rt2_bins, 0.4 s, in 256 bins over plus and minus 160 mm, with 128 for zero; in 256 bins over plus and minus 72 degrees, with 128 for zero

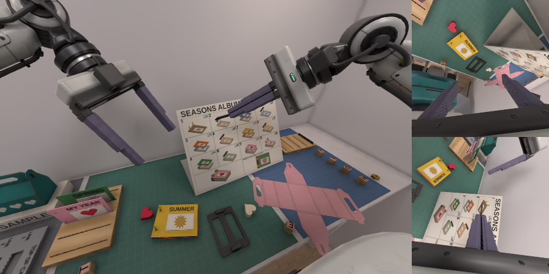R 436 -262 1093, 59 49 -64, 72 4 69, 2. L 430 -46 1070, -36 -44 -82, 66 -74 10, 106. Base. Head -26 36. Camera 149 -38 1263, 73 -35 -58, -43 -90 0

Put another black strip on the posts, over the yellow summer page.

0 108 211 116 121 120 172 255 127 115 144 118 133 120 45 128 128 128 128 128
